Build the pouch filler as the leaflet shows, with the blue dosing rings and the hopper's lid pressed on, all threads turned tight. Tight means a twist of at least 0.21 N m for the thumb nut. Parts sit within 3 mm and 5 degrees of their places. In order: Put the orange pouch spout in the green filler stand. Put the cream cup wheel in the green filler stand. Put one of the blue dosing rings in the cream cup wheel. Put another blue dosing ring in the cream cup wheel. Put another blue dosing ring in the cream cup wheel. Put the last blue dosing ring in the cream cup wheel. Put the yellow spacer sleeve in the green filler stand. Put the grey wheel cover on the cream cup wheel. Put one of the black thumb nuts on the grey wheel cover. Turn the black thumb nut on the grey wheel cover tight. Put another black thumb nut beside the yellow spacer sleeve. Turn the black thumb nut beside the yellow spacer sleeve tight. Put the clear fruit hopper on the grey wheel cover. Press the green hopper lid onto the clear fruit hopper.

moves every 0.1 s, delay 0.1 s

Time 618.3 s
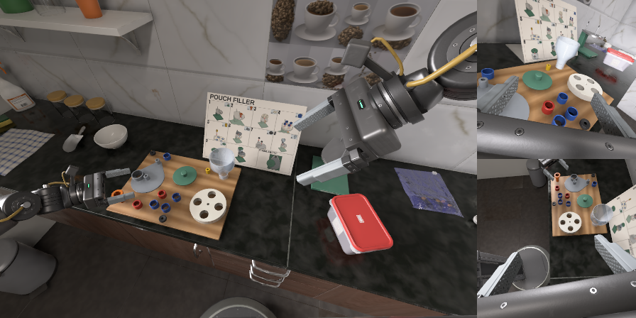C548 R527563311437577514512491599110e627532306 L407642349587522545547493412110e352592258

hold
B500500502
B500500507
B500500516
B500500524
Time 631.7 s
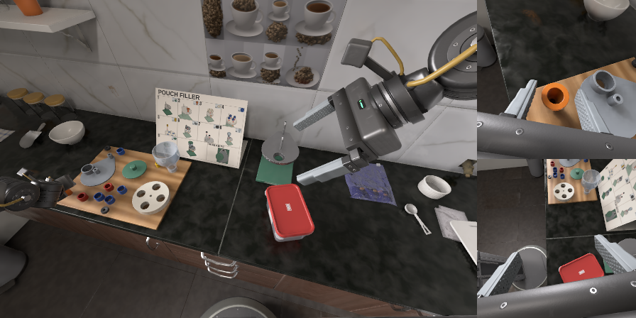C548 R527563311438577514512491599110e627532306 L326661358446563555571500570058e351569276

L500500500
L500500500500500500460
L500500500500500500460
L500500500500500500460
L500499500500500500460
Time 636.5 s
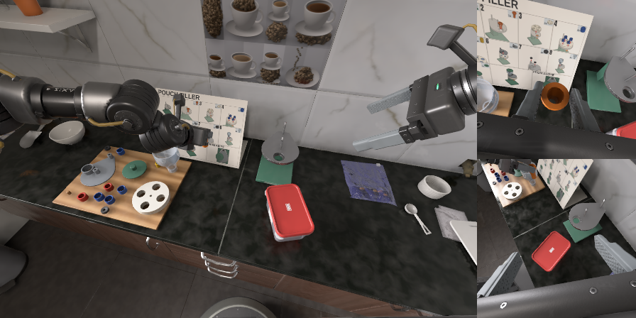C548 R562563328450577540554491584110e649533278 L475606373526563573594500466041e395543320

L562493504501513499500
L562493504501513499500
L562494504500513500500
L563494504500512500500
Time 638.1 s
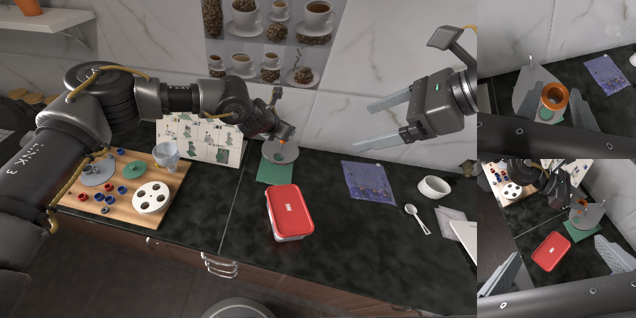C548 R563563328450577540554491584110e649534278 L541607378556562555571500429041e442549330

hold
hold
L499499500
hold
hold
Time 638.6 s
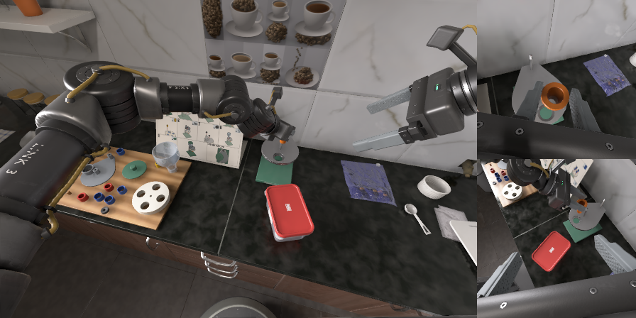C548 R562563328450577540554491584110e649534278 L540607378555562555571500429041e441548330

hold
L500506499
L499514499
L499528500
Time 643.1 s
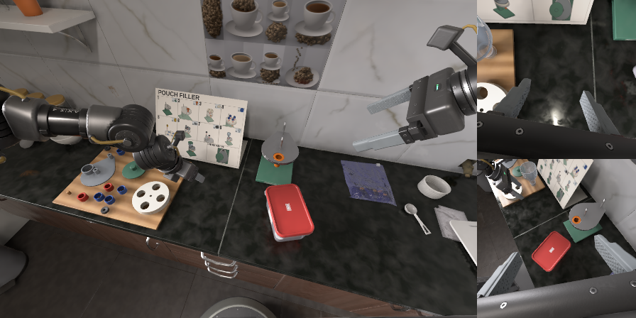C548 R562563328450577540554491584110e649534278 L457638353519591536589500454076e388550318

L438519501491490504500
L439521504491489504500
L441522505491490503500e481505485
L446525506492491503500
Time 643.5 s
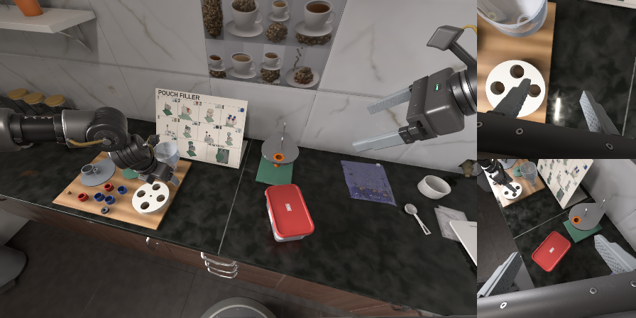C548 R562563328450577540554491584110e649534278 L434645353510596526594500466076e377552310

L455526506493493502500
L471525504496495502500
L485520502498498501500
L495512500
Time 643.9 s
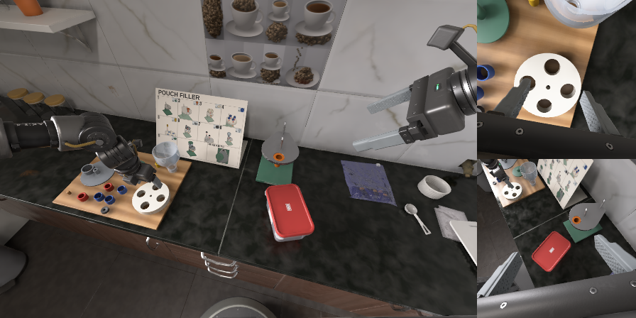C548 R563563328450577540554491584110e649533278 L416655355505598518597500476076e374556307

hold
hold
hold
hold
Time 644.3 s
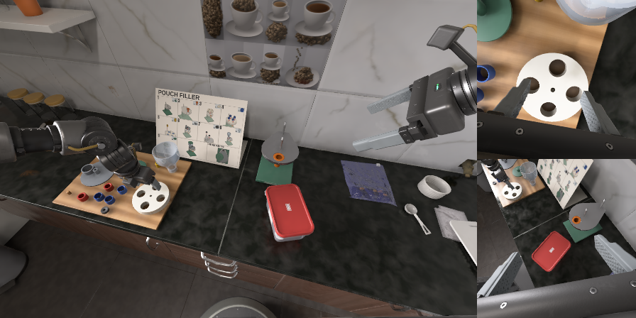C548 R562563328450577540554491584110e649533278 L415658355504598518597500476076e373557307

L499503497
L498508494
L497518491
L497526492500499500500
L497531495
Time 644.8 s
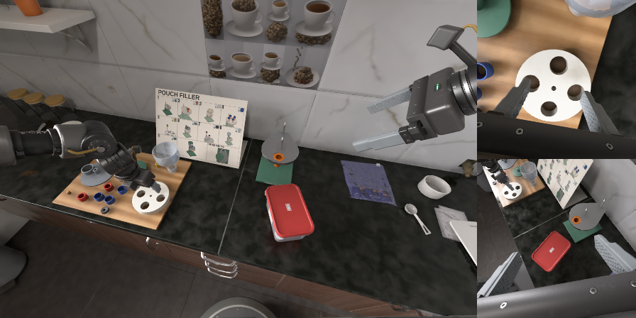C548 R562563328450577540554491584110e649533278 L414661353504598518597500476076e373559306

L499530498
L499523500
L500514500
hold
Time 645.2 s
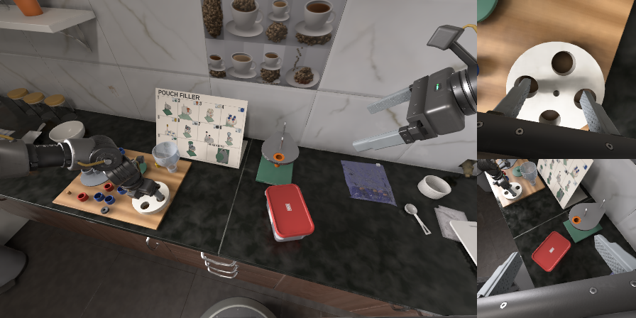C548 R563563328450577540554491584110e649533278 L414672352504598517597500477076e374566306

L501502499
hold
L500500500500500500460
L500500500500500500460
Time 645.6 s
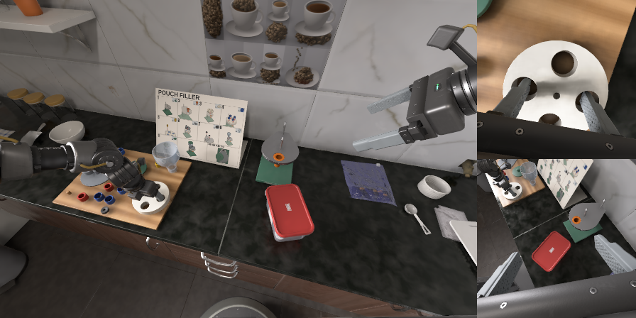C548 R562563328450577540554491584110e649533278 L414673352504598517597500477076e375568307

L500500500500500500460
L500500500500500500460
L500499500500500500460
L500499500500500500460
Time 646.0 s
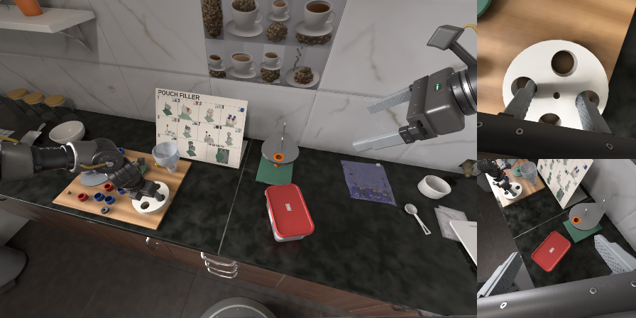C548 R562563328450577540554491584110e649533278 L414673352504598517597500477060e375568307

L500500500500500500460
hold
hold
hold
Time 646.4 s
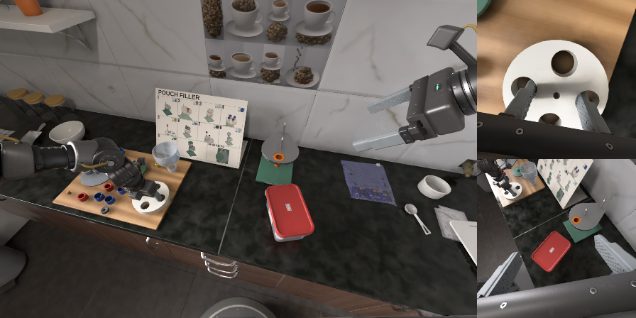C548 R562563328450577540554491584110e649533278 L414673352504599517597500477059e375567307

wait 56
L501485501
L503470502501499500500e497480501
L508452505500497500500e498468503
L513444506499496500500
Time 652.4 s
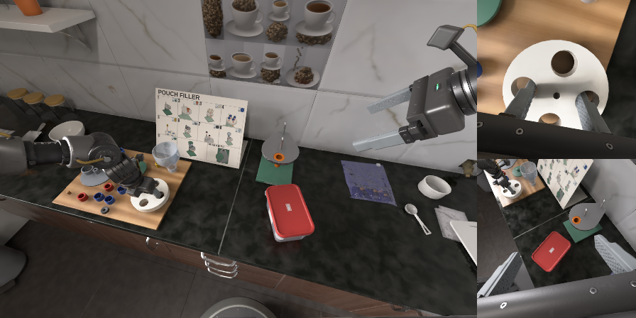C548 R563563328450577540554491584110e649533278 L415667352504598517598500478059e374564306

L516438509499495500500
L517438510498494501500
L520439512498493501500
L525442513497491500500
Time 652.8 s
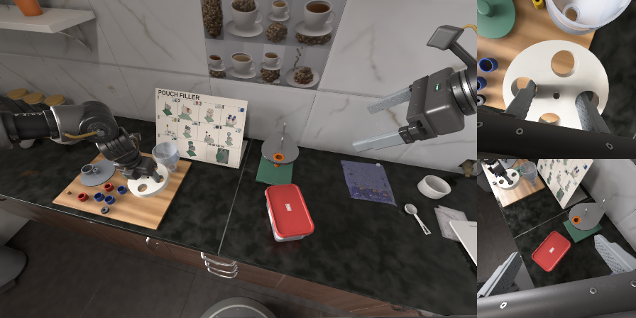C548 R562563328450577540554491584110e649534278 L420644356502599516599500485058e375551309

L531447516497489500500e531465518
L536451519497487500500e542459521
L540454522496485501500e549459521
L541457522496485500500e553460518
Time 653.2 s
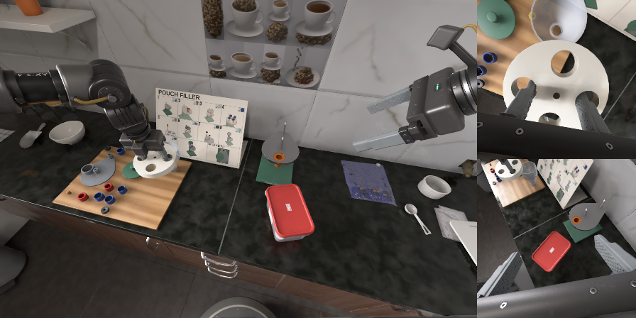C548 R563563328450577540554491584110e649534278 L432625362500599512600500500058e386538315

L538467520497486500500
L531478516498488500500
L518490509
L507496504499497500500
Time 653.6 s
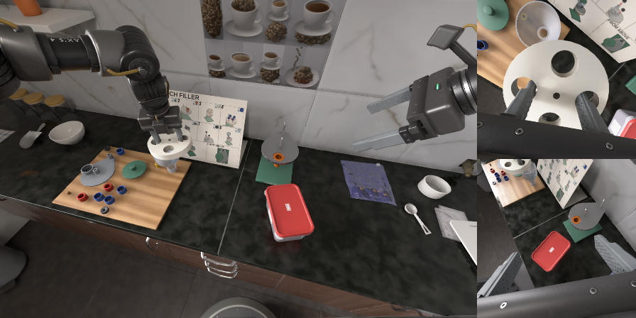C548 R562563328450577540554491584110e649533278 L445613369498600508598500518058e404527321

hold
hold
hold
hold
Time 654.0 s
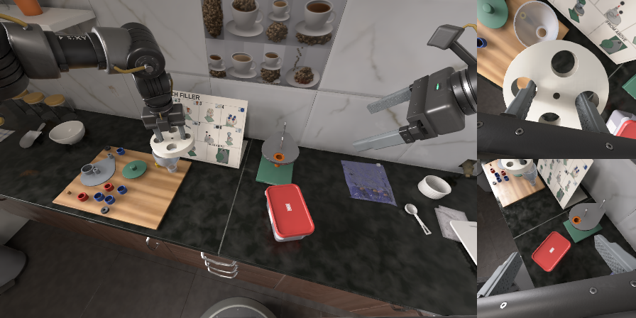C548 R563563328450577540554491584110e649533278 L446613370498600507598500519058e407527322

B500500498
B500500495
B500500492
B500500490
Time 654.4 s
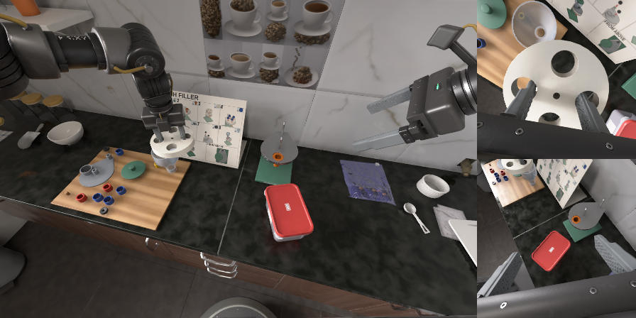C548 R563563328450577540554491584110e649533278 L446613370498600507598500519058e407527322

B500500488
B500500486
B500500485
B500500484
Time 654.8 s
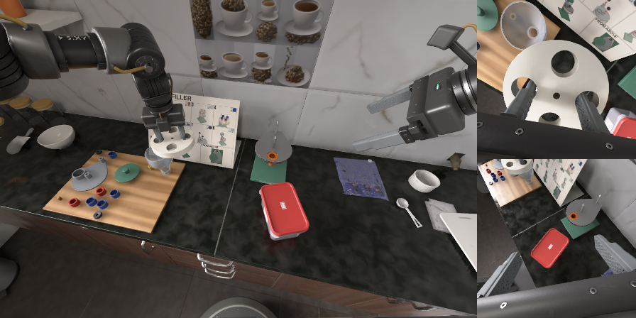C548 R562563328450577540554491584110e649533278 L446613370498600507598500519058e407527322

B500500483
B500500482
B500500482
B500500483
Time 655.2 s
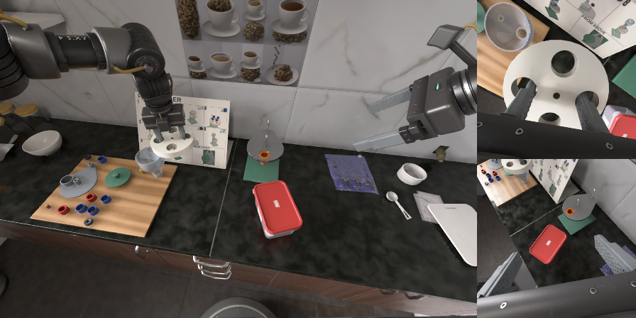C548 R562563328450577540554491584110e649533279 L446613370498600507598500519058e406527321

B500500485
B500500487
B500500488
B500500490
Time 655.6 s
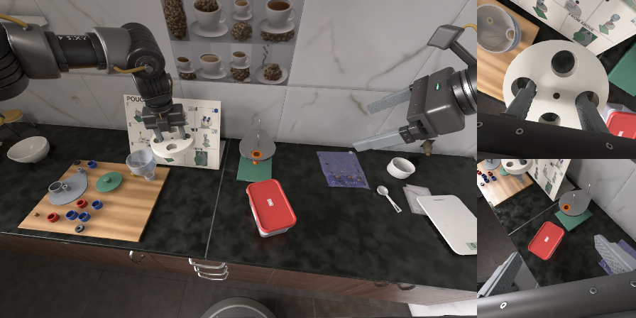C548 R562563328450577540554491584110e649533278 L446613370498600507598500519058e406527322

B500500493
hold
B500500498
B500500498
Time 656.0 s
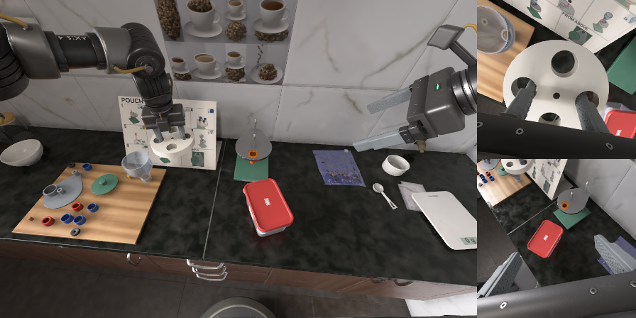C548 R562563328450577540554491584110e649533278 L446613370498600507598500519058e407527322

B500500495
B500500493
B500500490
B500500488
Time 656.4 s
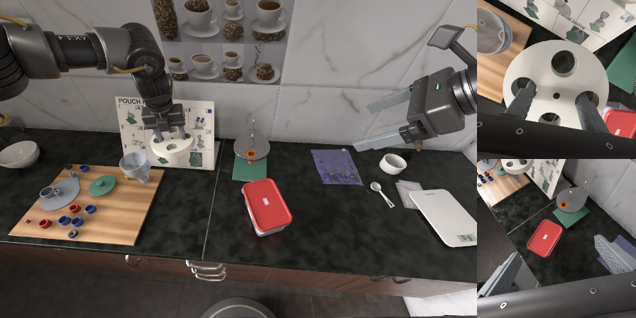C548 R563563328450577540554491584110e649533278 L446613370498600507598500519058e407527322

B500500485
B500500484
B500500483
B500500483
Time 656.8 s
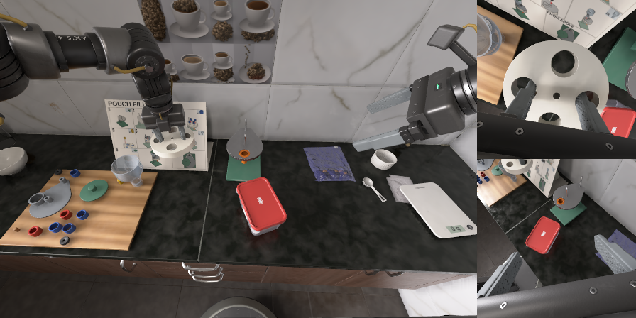C548 R562563328450577540554491584110e649533279 L446613370498600507598500519058e406527322

B500500482
B500500483
B500500483
B500500485
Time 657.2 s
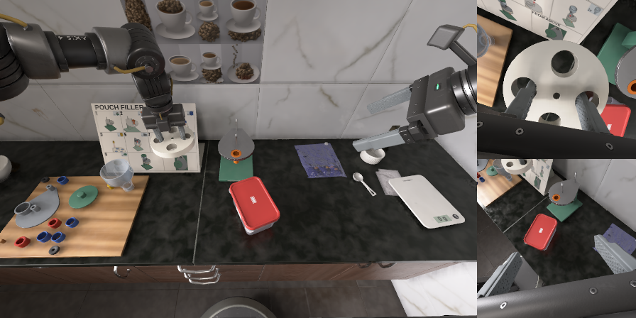C548 R562563328450577540554491584110e649533279 L446613370498600507598500519058e406527322

B500500487
B500500489
B500500491
B500500494
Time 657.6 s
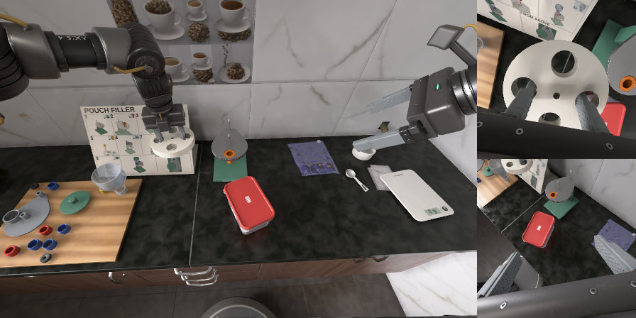C548 R562563328450577540554491584110e649533278 L446613370498600507598500519058e407527322

hold
B500500498
B500500497
B500500494
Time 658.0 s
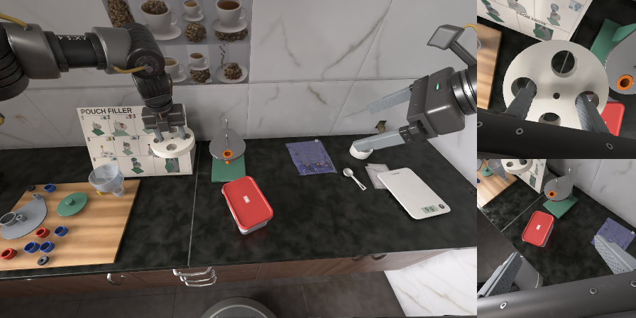C548 R562563328450577540554491584110e649533278 L446613370498600507598500519058e407527322

B500500492
B500500489
B500500486
B500500484
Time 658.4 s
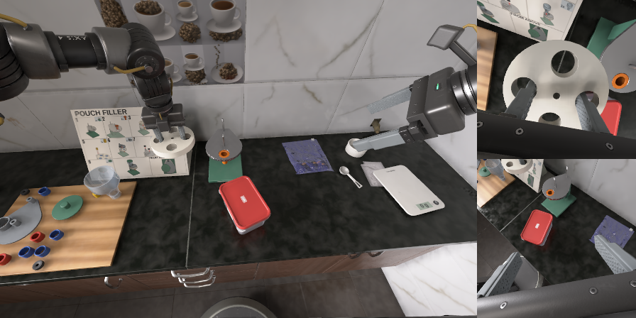C548 R562563328450577540554491584110e649533278 L446613370498600507598500519058e407527322

B500500483
B500500483
B500500482
B500500483
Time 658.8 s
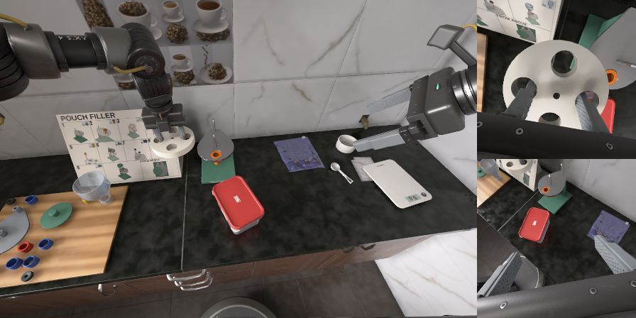C548 R562563328450577540554491584110e649533279 L446613370498600507598500519058e406527322

B500500484
B500500486
B500500487
B500500489
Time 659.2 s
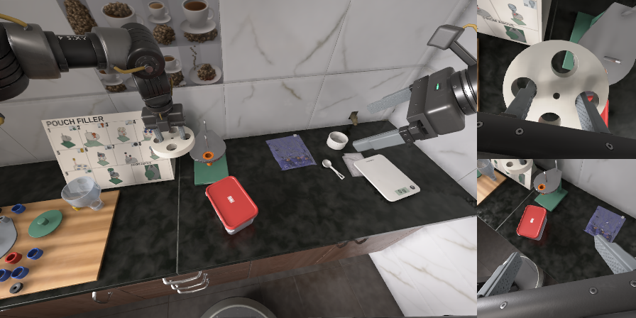C548 R562563328450577540554491584110e649533278 L446613370498600507598500519058e406527322

B500500492
B500500495
hold
hold
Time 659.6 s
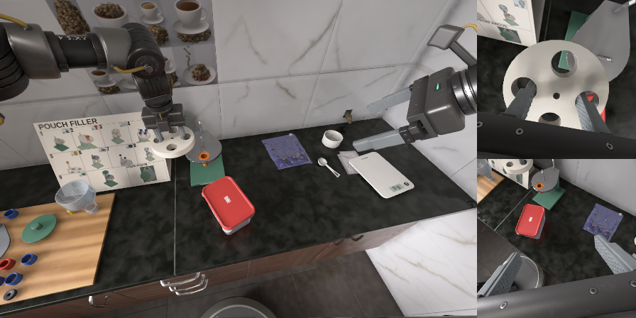C548 R562563328450577540554491584110e649533278 L446613370498600507598500519058e407527322

hold
hold
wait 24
L503501503
L508502507
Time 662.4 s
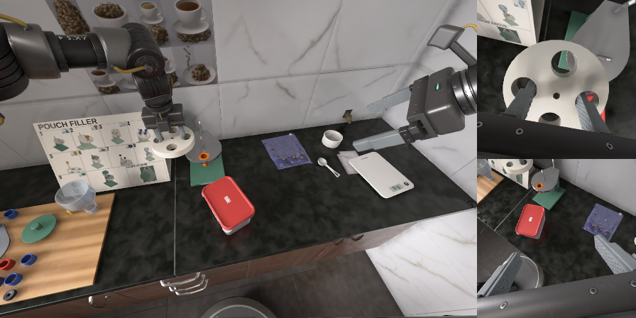C548 R562563328450577540554491584110e649533278 L446613370498600507598500519058e407527322

L516505515
L522506522501500501500
L529508528502500501500
L532509531
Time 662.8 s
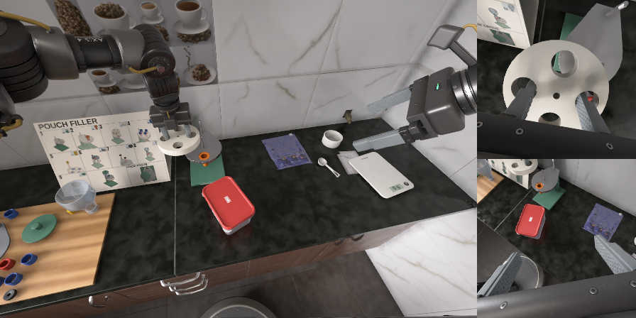C548 R563563328450577540554491584110e649533278 L451615375498600507598500519058e415529325

L532509531503500500500
L527508527
L518508518
L509508510
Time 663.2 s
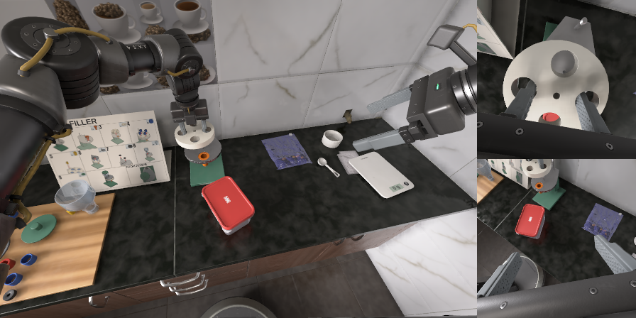C548 R562563328450577540554491584110e649533278 L462619386498600509598500519058e432534328

L503505503
hold
hold
hold
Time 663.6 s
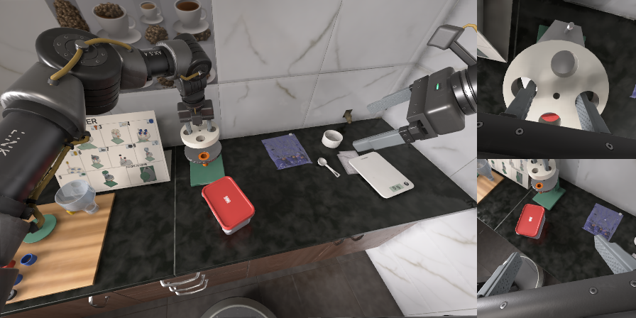C548 R562563328450577540554491584110e649533278 L465621389498599510598500519058e438537329

hold
hold
L501499500
L501500500
